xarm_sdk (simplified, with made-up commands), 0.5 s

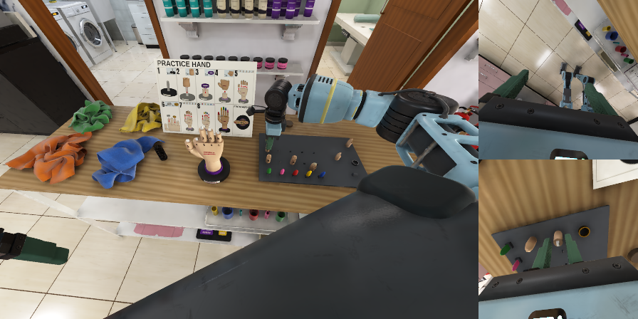R 548 -326 850, 0 0 -100, 87 -49 0, 27. L 327 263 1032, 0 0 -100, 0 -100 0, 110. Base. Head -24 51. Camera 181 -31 1311, 57 -26 -78, -41 -91 0
right.set_servo_cartesian([547.7, -326.1, 850.2, -179.9, -0.1, 60.4])
right.set_gripper_position(209)
left.set_servo_cartesian([327.4, 263.3, 1032.4, 180.0, 0.0, 0.1])
left.set_gripper_position(850)
base.move(0.0, 0.0, 0.0)
head.move(-24.1, 51.1)

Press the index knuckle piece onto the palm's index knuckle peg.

right.set_servo_cartesian([547.7, -326.2, 839.8, -179.9, -0.1, 60.3])
right.set_gripper_position(0)
left.set_servo_cartesian([327.3, 263.4, 1032.4, 180.0, 0.0, 0.1])
